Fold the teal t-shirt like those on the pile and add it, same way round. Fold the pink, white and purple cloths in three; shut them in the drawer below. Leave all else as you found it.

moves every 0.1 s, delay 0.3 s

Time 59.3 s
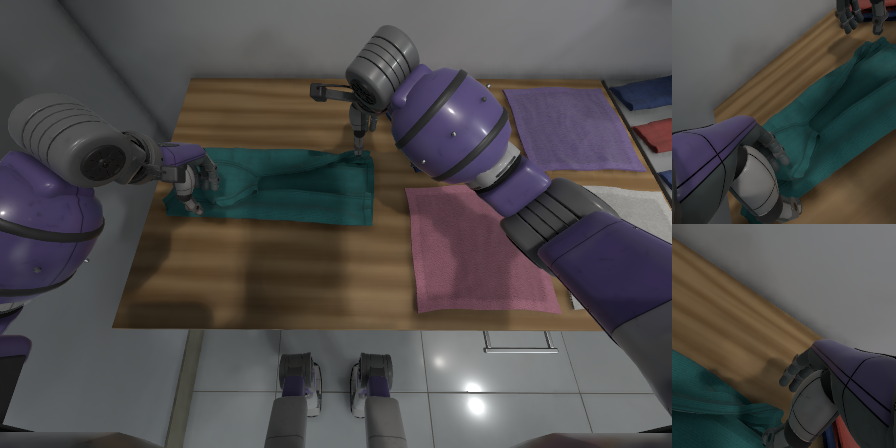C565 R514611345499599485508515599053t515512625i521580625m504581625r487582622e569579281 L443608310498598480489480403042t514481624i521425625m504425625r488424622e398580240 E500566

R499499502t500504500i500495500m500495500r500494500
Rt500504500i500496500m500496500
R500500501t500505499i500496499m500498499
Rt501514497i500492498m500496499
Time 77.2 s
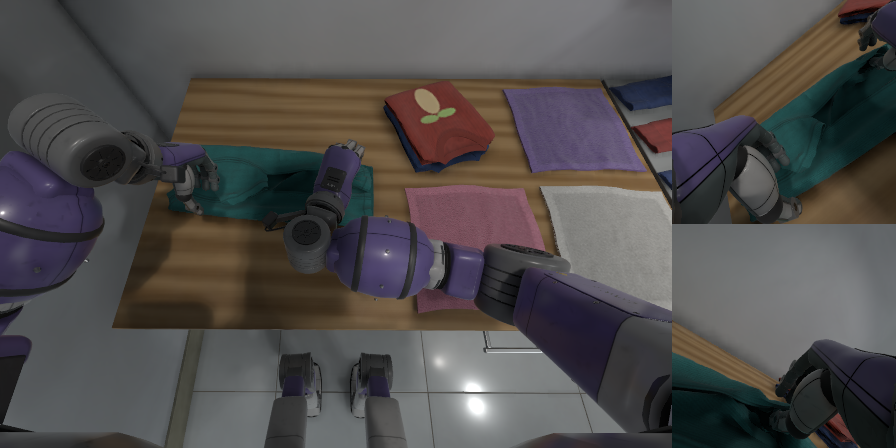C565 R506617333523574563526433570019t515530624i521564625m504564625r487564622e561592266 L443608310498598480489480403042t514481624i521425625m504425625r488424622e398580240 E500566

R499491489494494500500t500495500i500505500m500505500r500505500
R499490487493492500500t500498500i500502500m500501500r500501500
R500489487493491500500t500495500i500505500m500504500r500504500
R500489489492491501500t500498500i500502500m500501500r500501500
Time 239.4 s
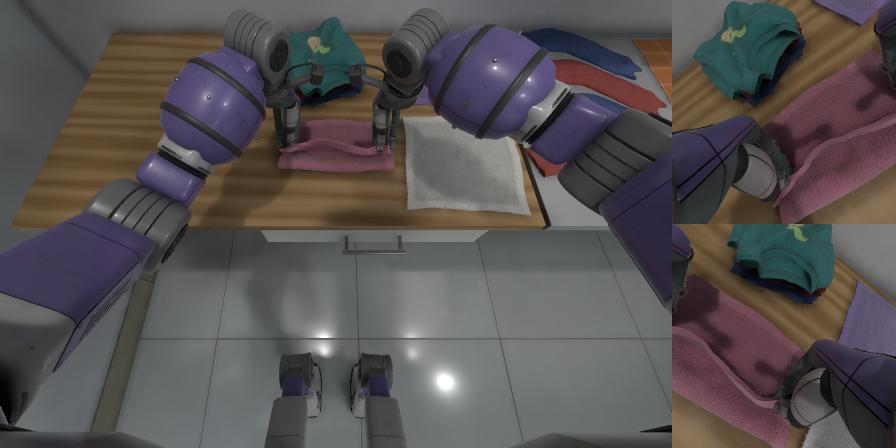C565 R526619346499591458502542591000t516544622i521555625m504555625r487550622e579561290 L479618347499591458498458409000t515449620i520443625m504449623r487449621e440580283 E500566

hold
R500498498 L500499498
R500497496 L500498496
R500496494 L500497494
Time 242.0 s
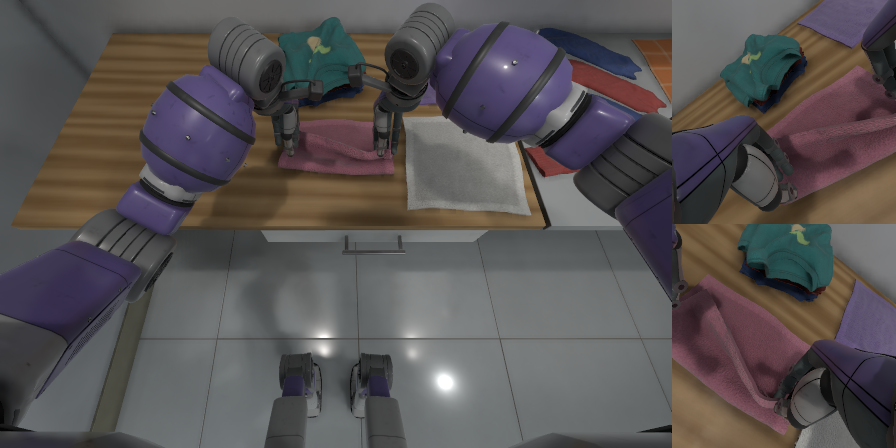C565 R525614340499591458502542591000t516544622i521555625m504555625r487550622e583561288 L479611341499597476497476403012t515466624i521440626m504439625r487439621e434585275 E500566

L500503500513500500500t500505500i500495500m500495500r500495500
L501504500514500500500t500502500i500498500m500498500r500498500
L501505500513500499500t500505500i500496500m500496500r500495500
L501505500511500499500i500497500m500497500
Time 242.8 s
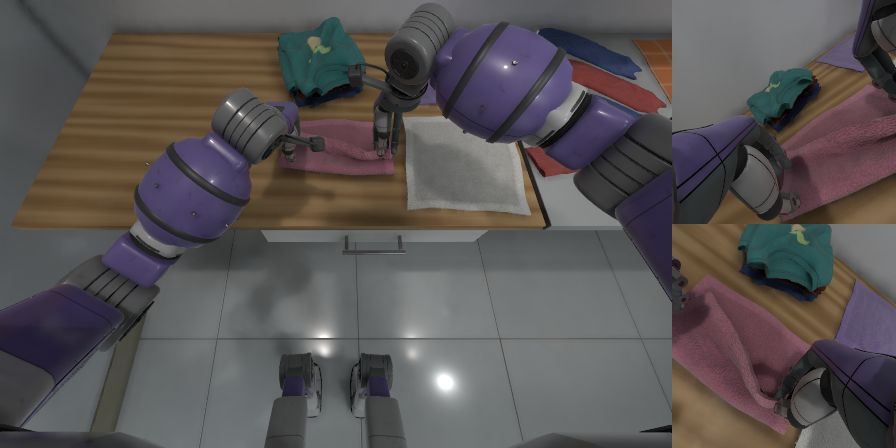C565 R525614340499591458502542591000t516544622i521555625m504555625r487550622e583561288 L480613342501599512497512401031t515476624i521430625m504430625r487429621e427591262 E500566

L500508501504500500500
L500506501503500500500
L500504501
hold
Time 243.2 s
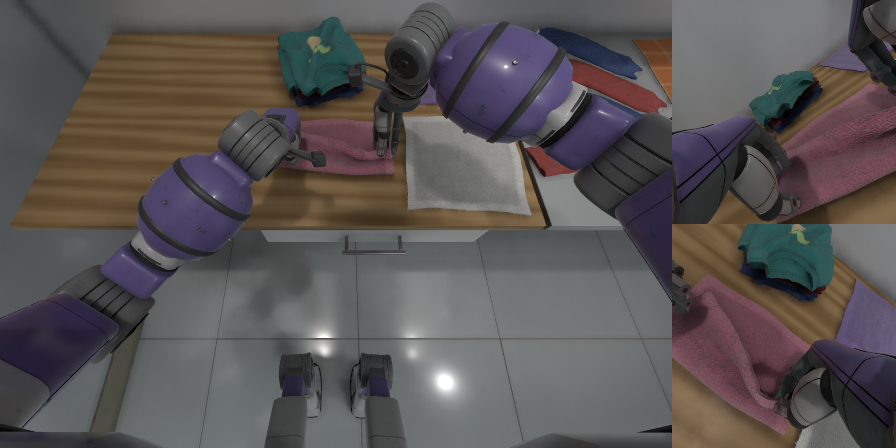C565 R525614339499591458502542591000t516544622i521555625m504555625r487550622e583561288 L480617342500598518497518402032t515477624i521430625m504430625r487429621e426592259 E500566

hold
hold
R500499499501500500500 L500496500499500500500
R500498497502500500500 L500491501497500500500t500501500i500499500m500499500
R500498495503500500500 L499487503495500500500
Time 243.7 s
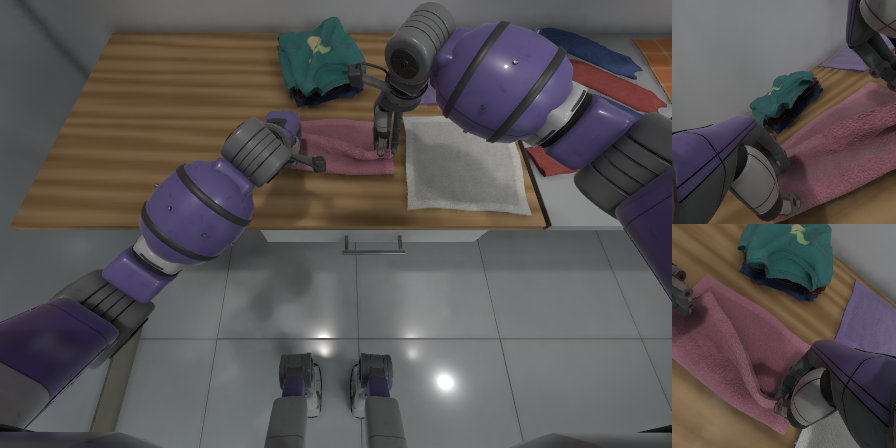C565 R525614340499591458502542591000t516544622i521555625m504555625r487550622e583561288 L480618343500598520497520402032t515477624i521430625m504430625r487429621e426593257 E500566

R499498495503500500500 L499486503495500500500
R499497494503500500500 L499487504494500500500
R500497494503500500500 L499488505493500500500
R500497493504500500500 L499491505492500500500
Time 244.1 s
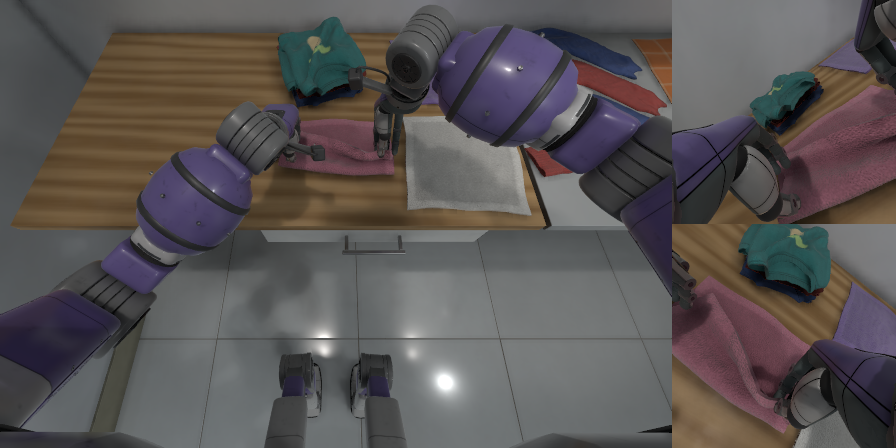C565 R525613338499592461502539592000t516544622i521555625m504555625r487550622e584561287 L480614343500599516497516401033t515477624i521429625m504429625r487429621e426592260 E500566

R499497493504500500500 L499494506490500500500t500501500i500499500r500499500
R499497493504500500500 L499496508489500500500
R500497493504500500500 L499497509489500500500
R500496493504500500500 L499498510488500500500
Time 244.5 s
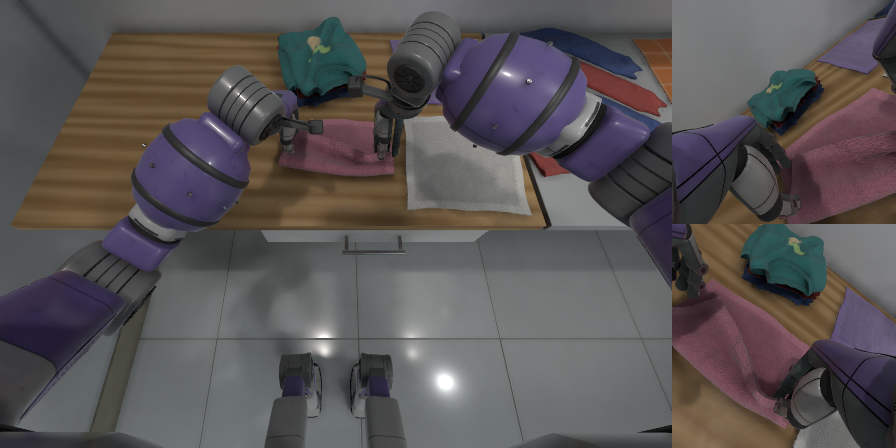C565 R525612336499594466502534594000t516544622i521555625m504555625r487550622e586561285 L479610344500600505497505400033t515477624i521429625m504429625r487429621e428589266 E500566

R500496493504500500500 L499498510488500500500m500499500
R500497493504500499500 L499498511489500501500
R500498493504500499500 L500499511489500501500
R499497494503500500500 L499499511490500500500
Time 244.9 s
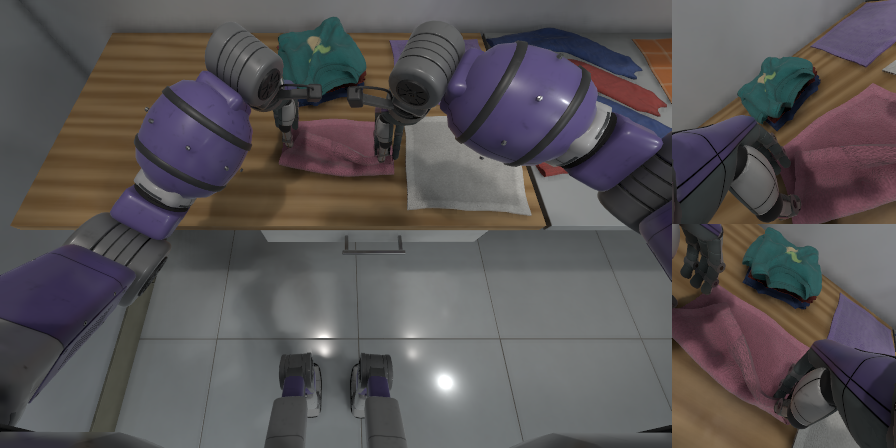C565 R524610333499596471502529596000t516544622i521555625m504555625r487550622e589562284 L479609348500599488497488401035t515478624i521428625m504429625r487428621e432585274 E500566

R499497494503500500500 L499499511491500500500r500499500
R500498495503500500500 L499500509492500500500
R500499496 L500500508494500500500
R500499498501500500500 L499500505497500500500
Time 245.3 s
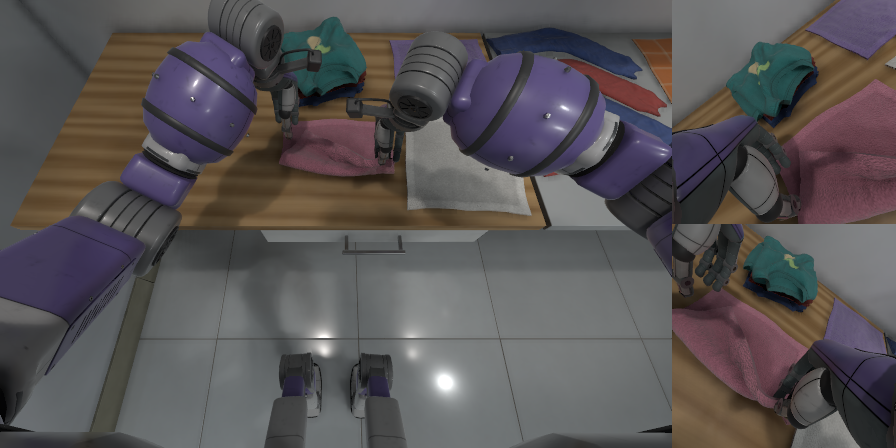C565 R524609331499597476502524597000t516545622i521555625m504555625r487550622e591562282 L479608352500596473497473404035t515478624i521428625m504428625r487428621e437580282 E500566

L500500502499500500500
hold
hold
L505500500500503500500
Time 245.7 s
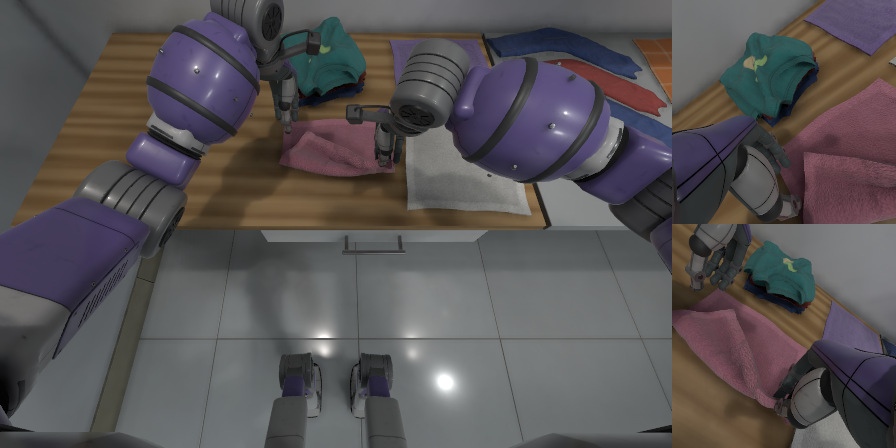C565 R524609329500598479502521598000t516545622i521555625m504555625r487550622e592562281 L478608354499594466497466406035t515478624i521428625m504428625r487427621e440576286 E500566

L510500501499507501500r500501500
L515500502499511501500e503490509
L517501503499513501500e501487510
L516502502498513500500e504489509
L517502502498514500500
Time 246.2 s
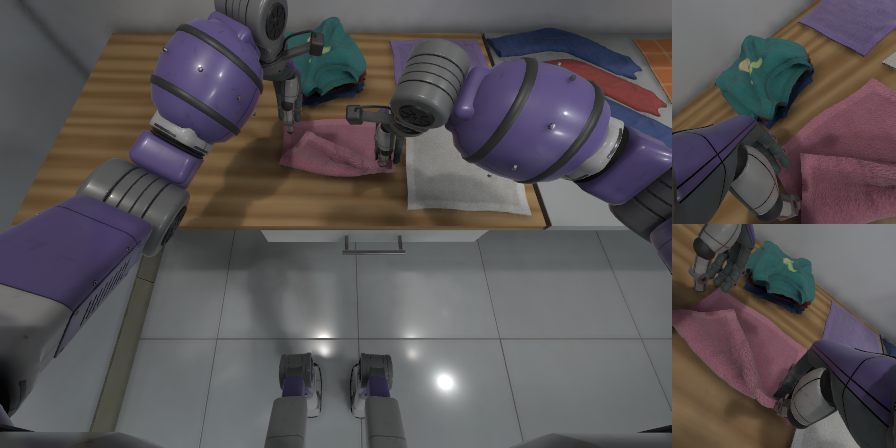C565 R524609329500598479502521598000t516545622i521555625m504555625r487550622e592562281 L480608354497594465493465407035t515478624i521428625m504428625r487427621e442575287 E500566

L518503502498516500500
L518503501498517500500
L514504501498517501500
L512505501498517501500i500501500
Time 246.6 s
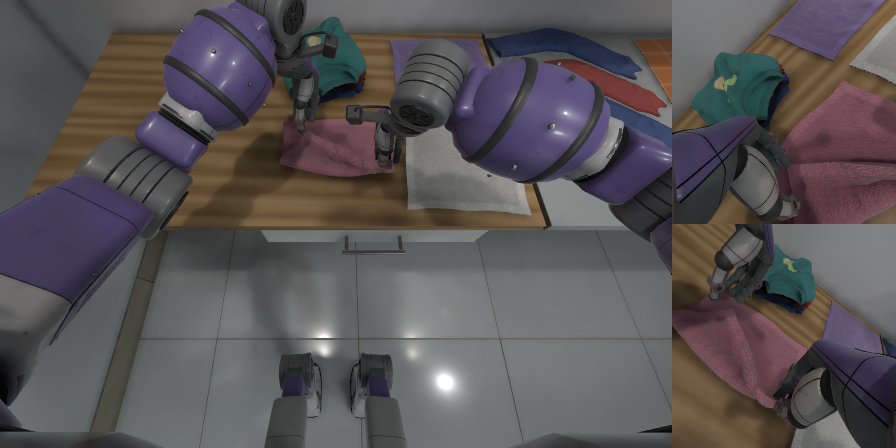C565 R524609329500598479502521598000t516545622i521555625m504555625r487550622e592562281 L487609355490593464476463410035t515478624i521428625m504428625r487428621e444571291 E500566

L509505501498518501500m500501500
L507506499498517500500
L504506500499512500500
L502508499500507500500
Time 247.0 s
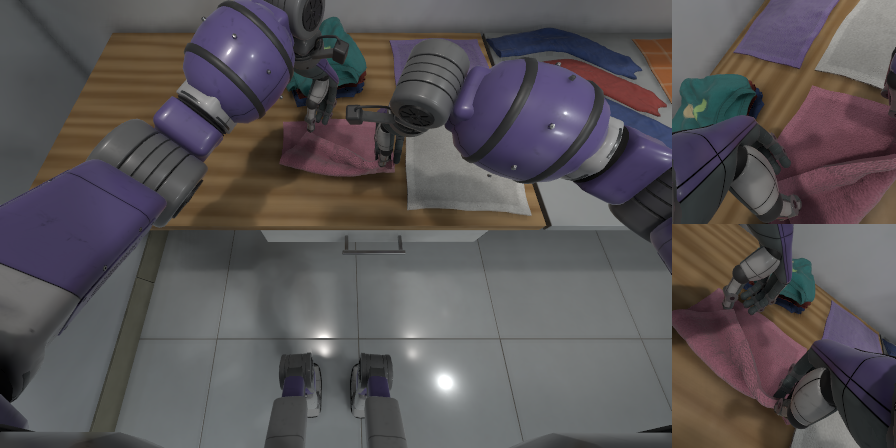C565 R524609329500598479502521598000t516545622i521555625m504555625r487550622e592562281 L493610355480591465455460420035t515478624i521428625m504428625r487428621e449567294 E500566

L500509499
L499510498
L498510498
L498510498
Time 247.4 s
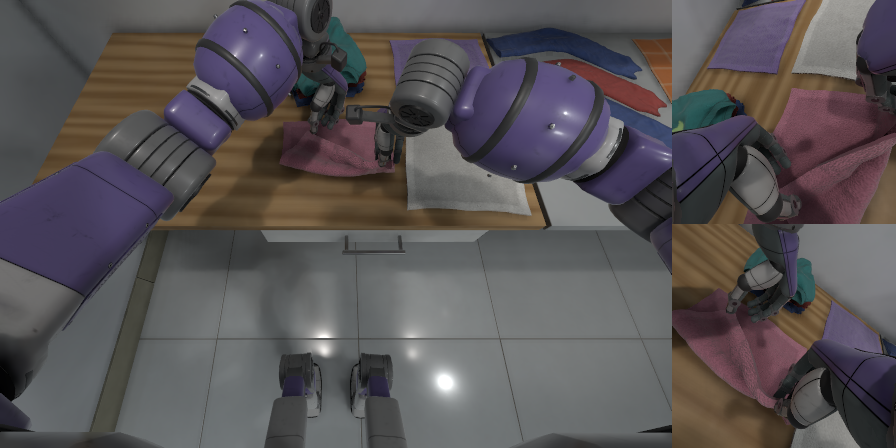C565 R524609329500598479502521598000t516545622i521555625m504555625r487550622e592562281 L495613355473591468441458431034t515478624i521429625m504429625r487428621e451566295 E500566

L498510498
L498509499
hold
L500502500
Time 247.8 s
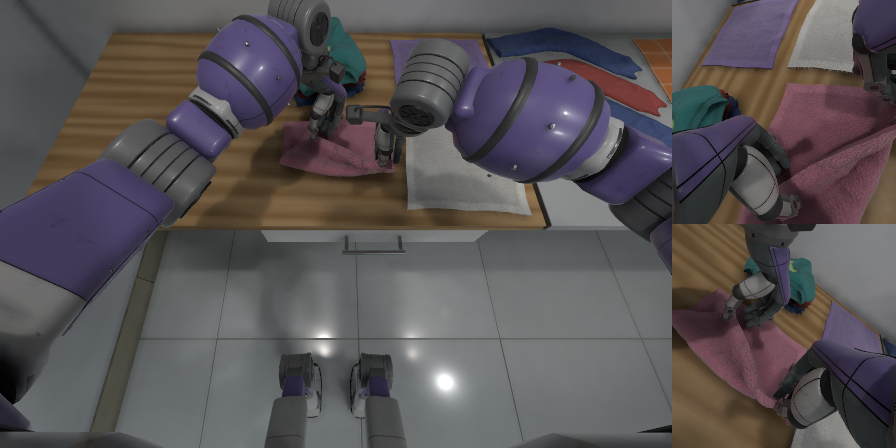C565 R524609329500598479502521598000t516545622i521555625m504555625r487550622e592562281 L494617355473591468441458431034t515478624i521429625m504429625r487428621e451568293 E500566

hold
hold
L499499499
L498499497
L497500497
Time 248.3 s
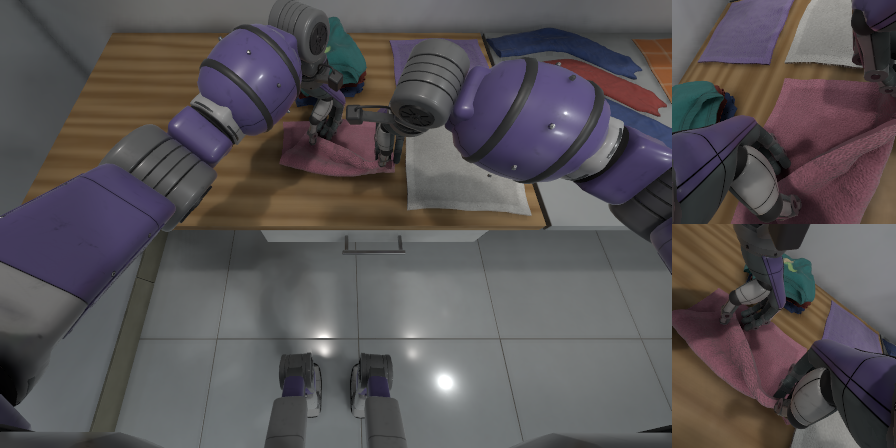C565 R524609329500598479502521598000t516545622i521555625m504555625r487550622e592562281 L494620354473591468441458431034t515478624i521429625m504429625r487428621e451569293 E500566

L497501497t500498500i500502500m500502500r500502500
L498501498t501497500m500501500
L498501498t501489498i500506499m500503499r500504500
Lt500497500i500503500m500503500
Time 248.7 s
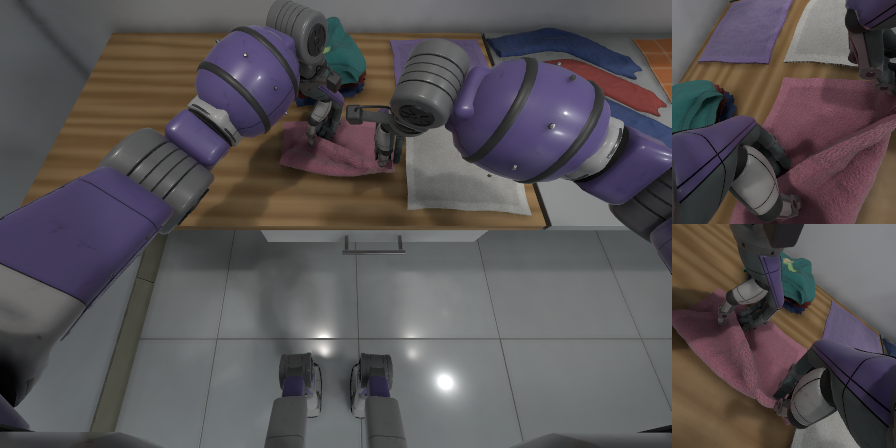C565 R524609329500598479502521598000t516545622i521555625m504555625r487550622e592562281 L493620353473591468441458431034t515478624i521429625m504429625r487428621e450570292 E500566

L499501499t500495499i500504499m500503499r500506500
L499501499t499503501i500500501m500501500r500501500
L499502499t500500501i500501500r500504500
L499501499t501491498i500506499m500503500r500504500
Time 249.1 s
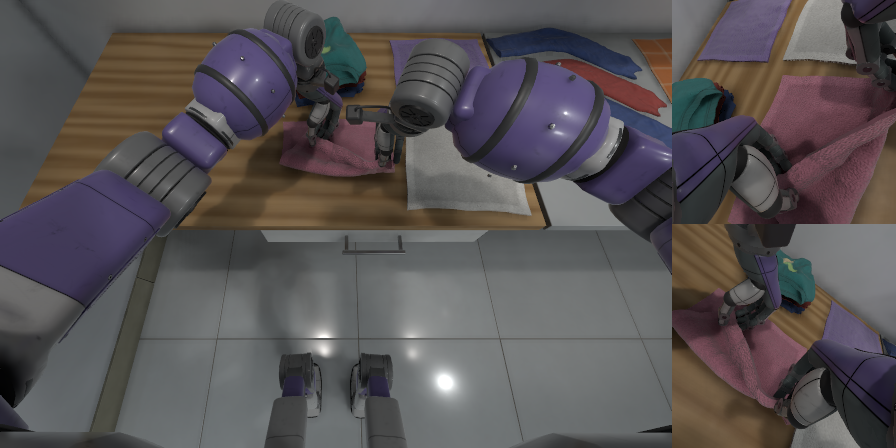C565 R524609329500598479502521598000t516545622i521555625m504555625r487550622e592562281 L492620353473591468441458431023t515471623i521434625m504432625r487432621e449571292 E500566

L499501499t500497500i500504500m500504500
L499501498t500498501i500503501
Lt499500502i500503501m500504501r500503500
L500501500t500497501m500504501
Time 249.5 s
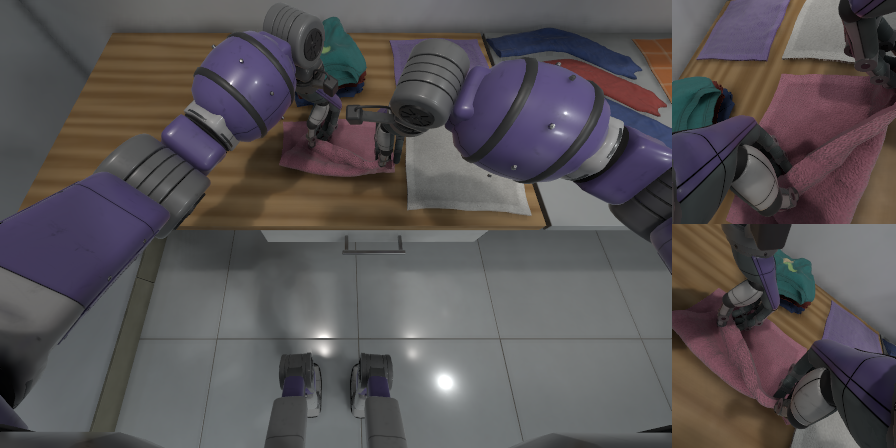C565 R524609329500598479502521598000t516545622i521555625m504555625r487550622e592562281 L492620352473591468441458431016t516467623i521438625m504435625r487437621e448571291 E500566

L501501502t500495500i500504500m500505500r500504500
Lt500494498i500504499m500502499r500505500
L502500502t501483494i499511496m500505498r500507500
L502500502t503474489i499516494m500507497
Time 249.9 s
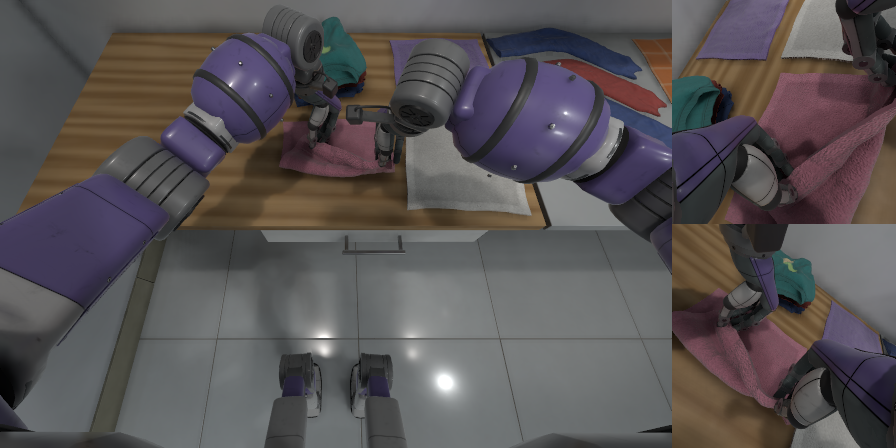C565 R524609329500598479502521598000t516545622i521555625m504555625r487550622e592562281 L492621352473591468441458431011t515466625i521441626m504439626r487440621e448571291 E500566

L502500502t503473487i499517493m500508497
hold
Lt504482491m501505498r500501500
hold
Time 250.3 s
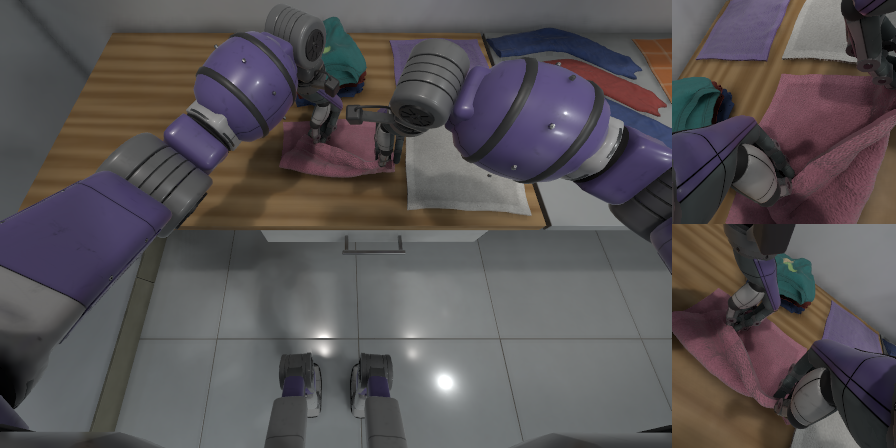C565 R524609329500598479502521598000t516545622i521555625m504555625r487550622e592562281 L492621353473591468441458431000t514453621i521447625m504446623r487447621e449571291 E500566

Li497514493r500502500
Lt501510505i498499501m500499502
Lt501507505i497502501m500502502r500504500
Lt501505504
Lt501500502i499506499m500505500
Lt502499500m500506499
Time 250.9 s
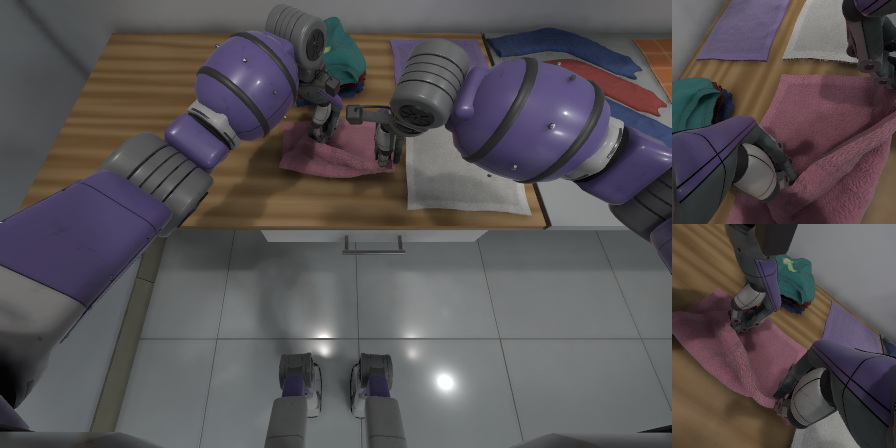C565 R524609329500598479502521598000t516545622i521555625m504555625r487550622e592562281 L492621353473591468441458431000t514451621i524448624m504445624r487450621e449571292 E500566

Lt502499500i499506498m500507499
Lt503488496i498511496m500507497
Lt504476490i497517493m501509495
Lt506468484i497522489m501511493
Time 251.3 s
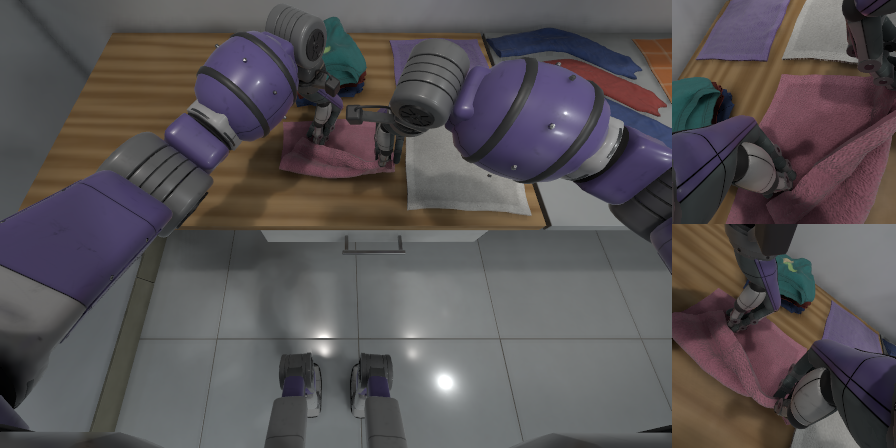C565 R524609329500598479502521598000t516545622i521555625m504555625r487550622e592562281 L492621353473591468441458431000t513454624i522448626m504448627r487453621e449571292 E500566

Li496520490
Lt505471485m501512493
hold
hold
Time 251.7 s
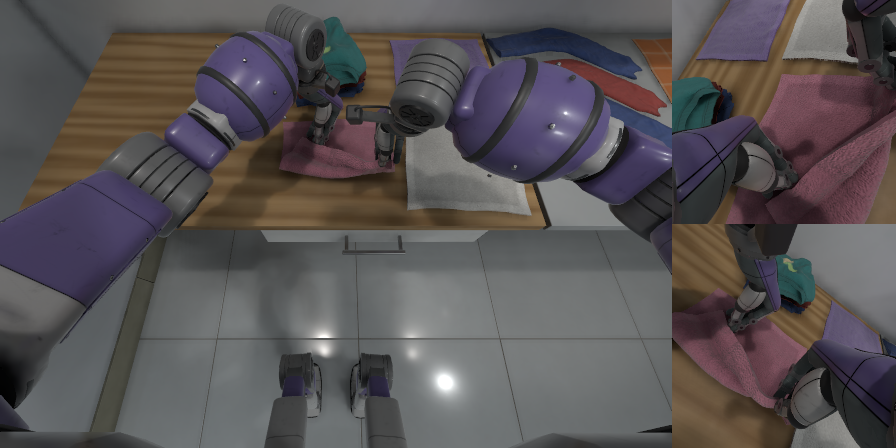C565 R524609329500598479502521598000t516545622i521555625m504555625r487550622e592562281 L492621353473591468441458431000t513451623i524452625m504449627r487453621e449571292 E500566

Lt507473486
Lm504512494
hold
Li497518491
hold
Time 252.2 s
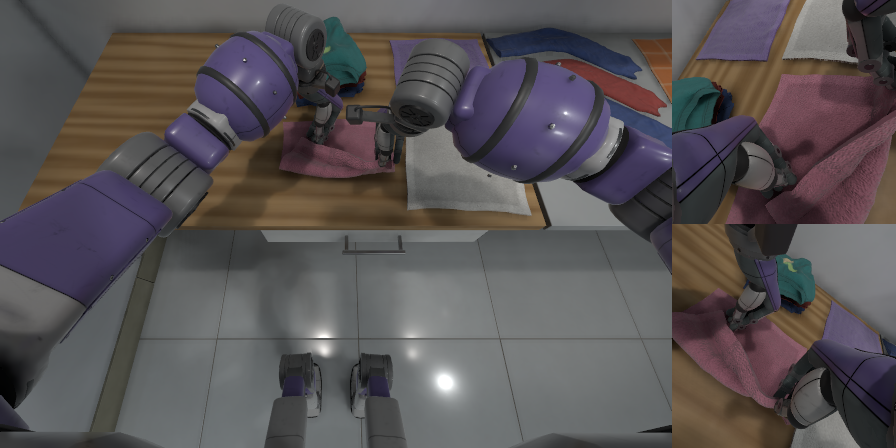C565 R524609329500598479502521598000t516545622i521555625m504555625r487550622e592562281 L492621353473591468441458431000t512449623i521453624m501449626r487453621e449571292 E500566

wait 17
L499500499t504476488i496516492m497513493r500499500
L498499498t502488494i497510495m497510494
L497498497t501507500i499498499m498500497r500493500
L497498497t502507502i499497501m500502498r500498500
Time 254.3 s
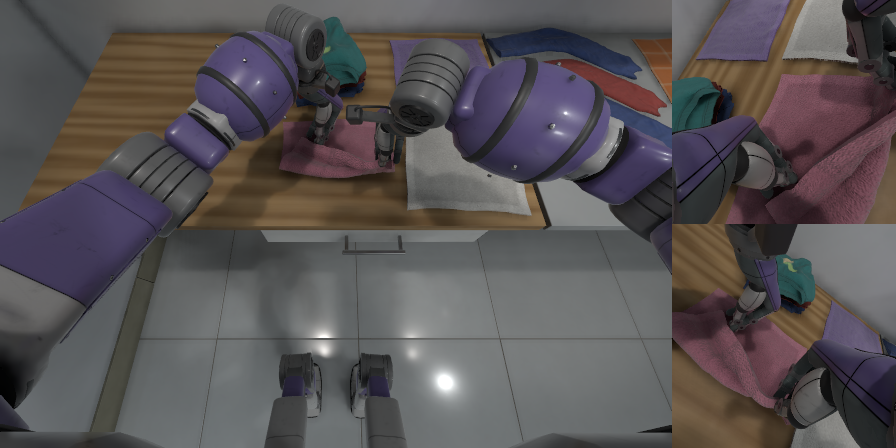C565 R524609329500598479502521598000t516545622i521555625m504555625r487550622e592562281 L492621353473591468441458431000t514449623i522452625m508447628r487453621e449571292 E500566

L497499496503500498500t503512502i500492501m500497499r500494500
L496499495505500495500t503511502i500494501m500499499r500497500
L495500494507500494500t503516502i500489501m500493500r500492500
L495499495507500494500t503521503i501483502m500492500r500489500
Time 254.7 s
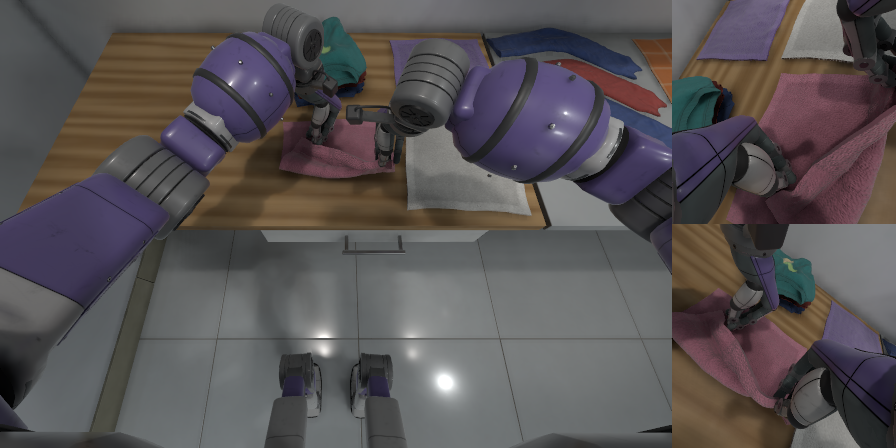C565 R524609329500598479502521598000t516545622i521555625m504555625r487550622e592562281 L492620352473591468441458431000t512450622i521452624m504446626r487448621e448571291 E500566

L496501496507500494500t504523503i501480502m500489499r500485500
L498501497507500493500t501514501i500488500m500490499r500490500
L498502498508500493500i499494500r500494500
L499502498508500494500
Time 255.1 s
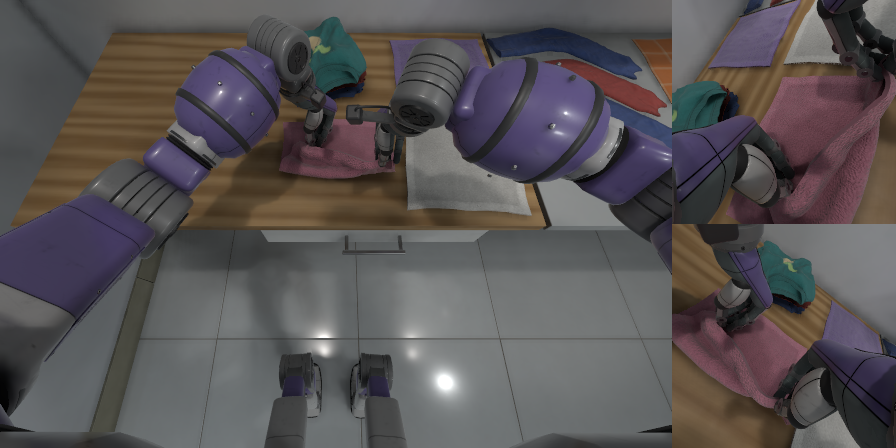C565 R524609329500598479502521598000t516545622i521555625m504555625r487550622e592562281 L490620350480595477438469428007t514463623i521442625m504440626r487440621e441576286 E500566

L499502498507500494500
L499502499507500494500
L498502499507500494500
L499503498507500494500
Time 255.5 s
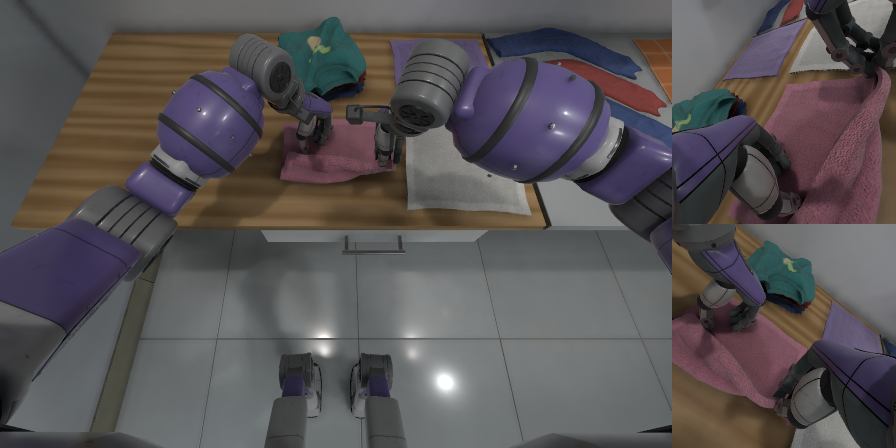C565 R524609329500598479502521598000t516545622i521555625m504555625r487550622e592562281 L490621349489599487436483425032t515477624i521430625m504430625r487430621e435581280 E500566

hold
hold
hold
L500500500
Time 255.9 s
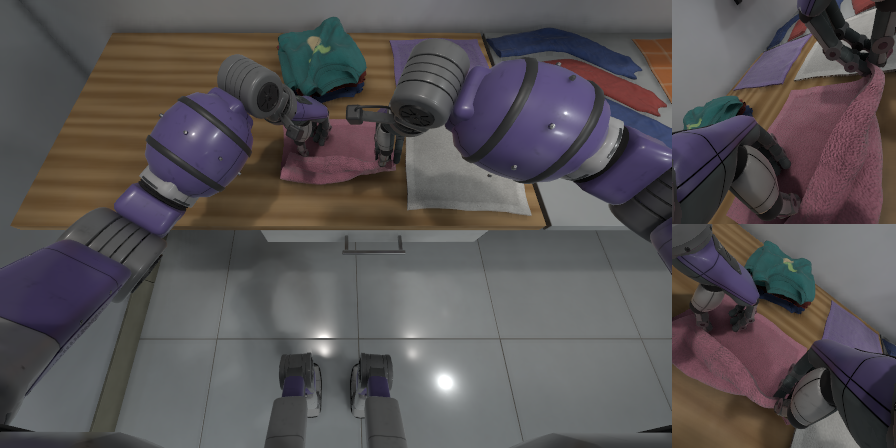C565 R524609329500598479502521598000t516545622i521555625m504555625r487550622e592562281 L489622349498600497435496424032t515477624i521430625m504430625r487429621e431585274 E500566

hold
L500499500
L500497500
L501494501
L501491501
L501490501e497495504
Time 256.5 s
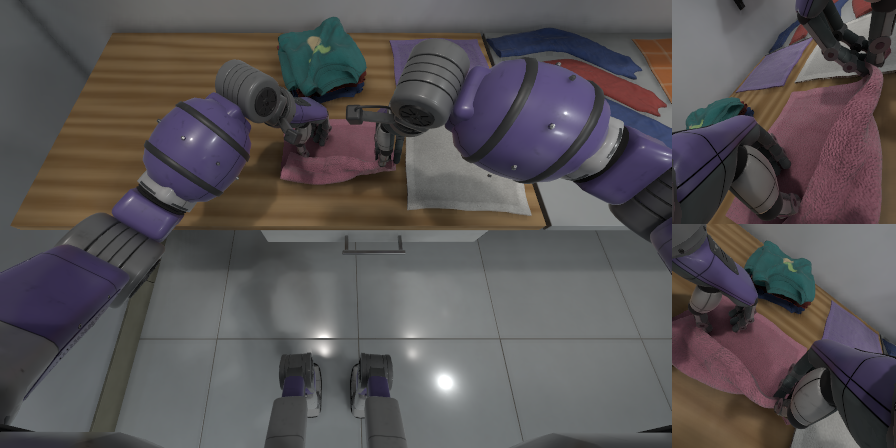C565 R524609329500598479502521598000t516545622i521555625m504555625r487550622e592562281 L489622349499600498435498424032t515477624i521430625m504430625r487429621e430585273 E500566

L501490501
L501490502
L500490501500498500500
L499490501499496500500
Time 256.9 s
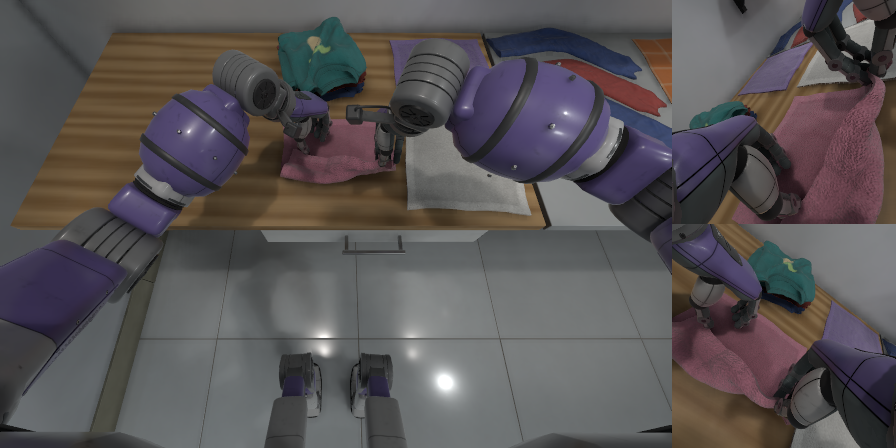C565 R524609329500598479502521598000t516545622i521555625m504555625r487550622e592562281 L490618350499600498435498424032t515477624i521430625m504430625r487429621e430584275 E500566

L497491501496490502500
L495491501494485503500
L491491500493483503500
L487492500493483503500
